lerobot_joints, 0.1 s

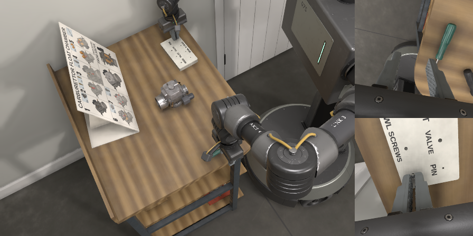R joints 103 54 -124 102 -65 3 -149, 488 -424 815, 0 0 -100, 97 26 0, 6. L joints 107 30 -113 117 -71 7 8, 469 208 889, 0 0 -100, 22 -98 0, 40. Torso joints 672. Base. Camera 623 654 1989, -3 -50 -86, -96 26 -12
{"right_j1.pos": 103.2, "right_j2.pos": 53.6, "right_j3.pos": -124.4, "right_j4.pos": 101.9, "right_j5.pos": -65.1, "right_j6.pos": 2.6, "right_j7.pos": -148.5, "right_grip.pos": 5, "left_j1.pos": 106.9, "left_j2.pos": 29.6, "left_j3.pos": -112.7, "left_j4.pos": 116.7, "left_j5.pos": -71.0, "left_j6.pos": 6.7, "left_j7.pos": 7.8, "left_grip.pos": 36, "t1.pos": 672.2, "forward.pos": 0.0, "left.pos": 0.0, "turn_left.pos": 0.0}

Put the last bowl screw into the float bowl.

{"right_j1.pos": 103.9, "right_j2.pos": 53.8, "right_j3.pos": -124.2, "right_j4.pos": 102.2, "right_j5.pos": -65.8, "right_j6.pos": 3.0, "right_j7.pos": -148.4, "right_grip.pos": 0, "left_j1.pos": 106.9, "left_j2.pos": 29.6, "left_j3.pos": -112.7, "left_j4.pos": 116.7, "left_j5.pos": -71.0, "left_j6.pos": 6.7, "left_j7.pos": 7.9, "left_grip.pos": 36, "t1.pos": 672.2, "forward.pos": 0.0, "left.pos": 0.0, "turn_left.pos": 0.0}
